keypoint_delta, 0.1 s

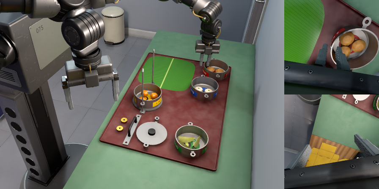R -128 505 577, 0 100 0, 96 0 29, 110. L 320 797 1195, 0 100 0, 100 0 -7, 22. Base. Camera 867, 0 64 77, 100 -1 0

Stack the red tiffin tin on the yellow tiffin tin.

R500501500 L500518501501499499501499499 B500500500
